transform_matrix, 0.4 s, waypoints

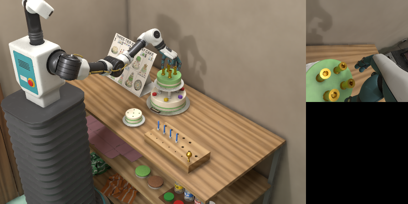R 668 -290 285, -5 0 -100, 51 -86 -2, 73, tips 15 3 125, 24 92 127, 6 91 126, -10 40 65, -21 39 59. Base. Camera -1005 -1460 1443, 65 50 -57, 61 -79 0
matrix: 0.858 0.511 -0.045 0.668 0.512 -0.859 -0.003 -0.290 -0.041 -0.021 -0.999 0.285; gripper: 0.073; thumb: 0.015 0.003 0.125; index: 0.024 0.092 0.127; middle: 0.006 0.091 0.126; ring: -0.010 0.040 0.065; little: -0.021 0.039 0.059
base: 0.000 0.000 0.000

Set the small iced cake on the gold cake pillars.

matrix: 0.597 0.801 -0.039 0.624 0.802 -0.598 -0.010 -0.275 -0.031 -0.026 -0.999 0.298; gripper: 0.096; thumb: 0.015 -0.013 0.122; index: 0.024 0.106 0.125; middle: 0.006 0.106 0.126; ring: -0.010 0.040 0.066; little: -0.021 0.039 0.060
